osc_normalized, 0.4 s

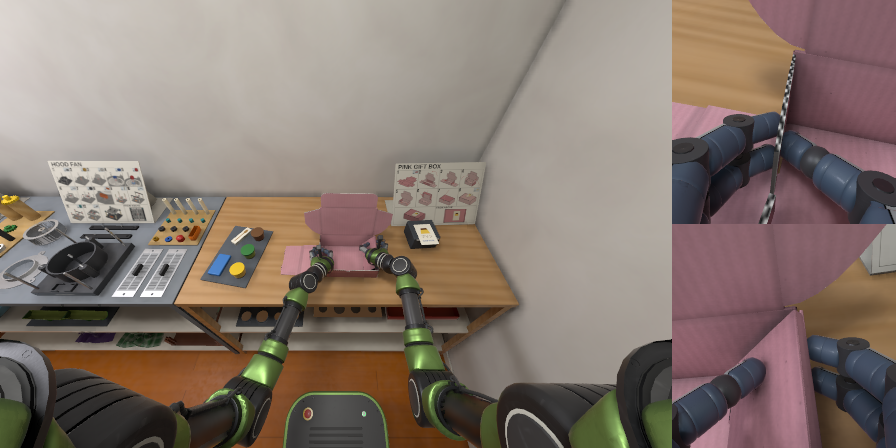R 689 -157 62, 86 -1 -52, -2 -100 -1, 24, tips 0 -20 142, 12 21 145, -12 21 146. L 669 67 49, 89 12 -44, 13 -99 0, 0, tips 0 4 143, 12 -9 147, -12 -10 146. Base. Head 0 48. Camera 107 2 839, 67 0 -74, 0 -100 0

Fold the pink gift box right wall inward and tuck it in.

[0.019, 0.031, 0.112, 0.141, 0.023, 0.004, 0.54, 0.000, -0.105, 0.025, 0.000, 0.094, 0.023, 0.000, 0.106, 0.032, -0.012, 0.012, -0.032, -0.008, 0.086, -0.208, 0.97, 0.000, 0.160, 0.088, 0.000, -0.148, 0.068, 0.000, -0.143, 0.060, 0.000, 0.000, 0.000, 0.000, 0.000]
